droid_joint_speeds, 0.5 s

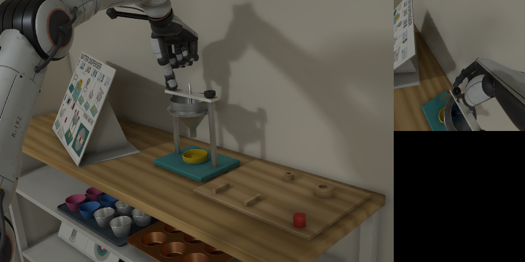R joints -46 35 56 -13 61 -23, 579 581 232, 0 0 -100, 63 78 0, 3, tips 7 48 177, 34 82 178, 10 63 100, -14 58 89, -31 58 80. Torso joints 490. Camera 171 -675 539, 33 88 -33, 92 -37 -8

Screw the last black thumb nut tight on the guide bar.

[0.00, 0.00, 0.00, 0.00, 0.00, 0.01, 1.00, 0.007, 0.000, -0.003, -0.010, 0.003, 0.001, 0.000, 0.000, 0.000, 0.000, 0.000, 0.000, 0.000, 0.000, 0.000, 0.000]
